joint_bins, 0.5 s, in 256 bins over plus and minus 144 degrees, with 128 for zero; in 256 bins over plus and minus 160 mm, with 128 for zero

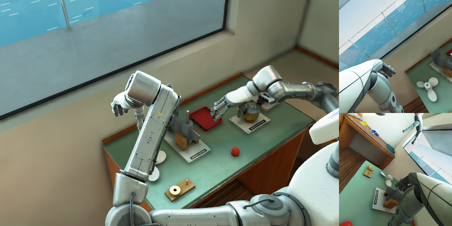R joints 57 53 -35 135 73 -70 15, 540 -61 198, 21 14 -97, 33 92 21, 104, tips 9 -10 133, 25 112 135, 7 113 135, -11 113 131. L joints 78 85 -32 116 89 -97 50, 568 364 400, 0 0 -100, -100 0 0, 104, tips 9 10 133, 25 -112 135, 6 -113 135, -11 -113 131. Torso joints 662. Camera -140 721 1123, 61 -43 -66, -59 -80 -2

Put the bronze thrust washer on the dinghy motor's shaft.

127 128 128 131 134 121 133 255 128 128 128 128 128 128 128 128 128 128 128 128 128 128 128 128 128 128 128 255 128 128 128 128 128 128 128 128 128 128 128 128 129
